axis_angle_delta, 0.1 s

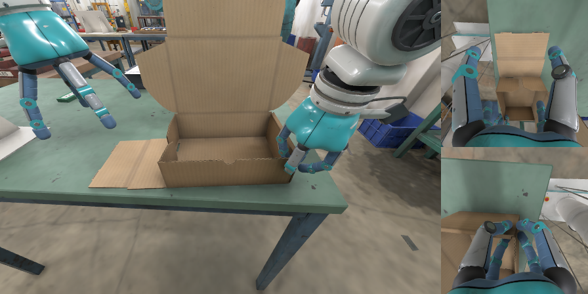R 367 -135 62, 18 0 -98, -71 69 -12, 16, tips 0 -14 124, 13 0 123, 0 15 124, -15 0 124. L 411 211 141, 0 -16 -99, 68 72 -11, 126, tips 0 73 123, 73 0 123, 0 -73 123, -73 0 123. Base. Head 0 40. Camera 162 0 269, 77 0 -64, 0 -100 0

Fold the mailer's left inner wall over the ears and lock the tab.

right position: 0.0 0.0 -0.1; gripper: 1.7; thumb: 0.0 0.0 -0.1; index: -0.5 0.0 0.0; middle: 0.0 0.1 -0.1; ring: 0.0 0.0 -0.1
left position: 0.2 5.8 -1.2; rotation: -1.00 -0.04 0.01 10.3; thumb: 0.0 0.0 0.0; index: 0.0 0.0 0.0; middle: 0.0 0.0 0.0; ring: 0.0 0.0 0.0
base: 0.0 0.0 0.0
